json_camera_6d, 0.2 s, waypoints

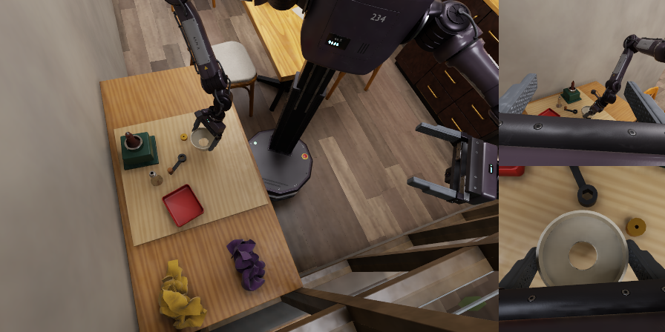R -195 -115 1051, -48 62 62, -65 -73 23, 103. L 325 -22 475, -93 -34 11, 36 -87 34, 110. Base. Camera 1852, 11 -39 -91
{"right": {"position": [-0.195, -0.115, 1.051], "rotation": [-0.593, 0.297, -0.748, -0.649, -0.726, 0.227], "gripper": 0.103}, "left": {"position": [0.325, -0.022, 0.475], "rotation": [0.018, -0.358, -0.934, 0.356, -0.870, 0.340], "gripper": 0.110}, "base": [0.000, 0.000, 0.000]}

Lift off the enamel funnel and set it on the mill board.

{"right": {"position": [-0.184, -0.103, 1.083], "rotation": [-0.571, 0.321, -0.756, -0.682, -0.698, 0.220], "gripper": 0.093}, "left": {"position": [0.325, -0.022, 0.475], "rotation": [0.019, -0.358, -0.934, 0.357, -0.870, 0.341], "gripper": 0.110}, "base": [0.000, 0.000, 0.000]}
